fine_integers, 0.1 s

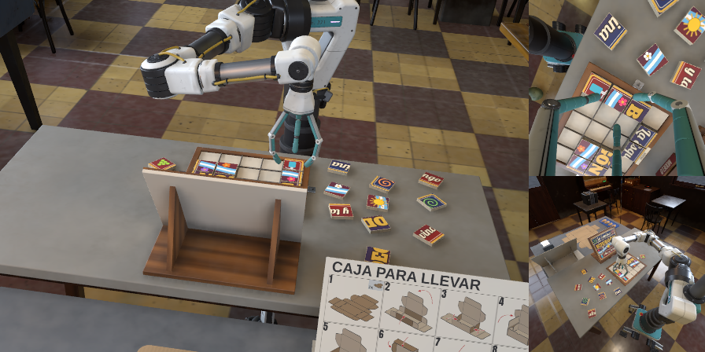R 415 -178 77, 0 0 -100, 92 -38 0, 72, tips 0 -42 200, 37 22 199, -37 21 199. Base. Camera 1759 -685 936, -80 26 -54, 27 96 6
41472,-17771,7693,-26120,-17412,9,7202,0,-4232,19981,3658,2150,19895,-3675,2132,19921,0,0,0

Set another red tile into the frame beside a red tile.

41459,-17973,7655,-26115,-17410,0,7232,0,-4209,19979,3718,2166,19899,-3745,2195,19922,134,538,25
